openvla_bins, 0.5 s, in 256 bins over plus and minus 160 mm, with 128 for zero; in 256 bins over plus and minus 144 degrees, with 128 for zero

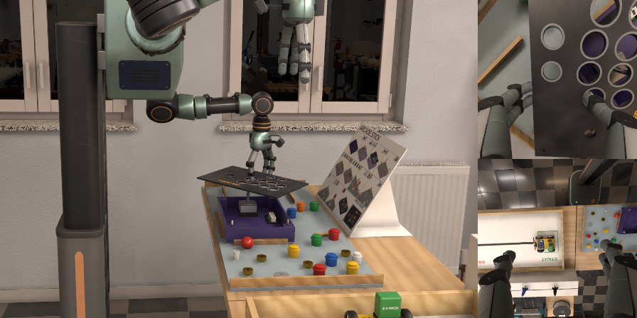R 107 -165 1196, -3 97 23, -13 -23 96, 126, tips 0 -75 146, 12 74 147, -12 74 147. L 69 51 2090, -2 97 24, -58 18 -80, 72, tips 0 46 146, 12 -43 147, -12 -43 146. Base. Camera 649, 2 -97 -23

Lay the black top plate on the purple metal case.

128 128 128 128 128 128 255 128 128 128 128 128 128 128 128 128 139 148 38 127 156 134 116 128 128 128 128 128 128 128 128 128 128 128 128
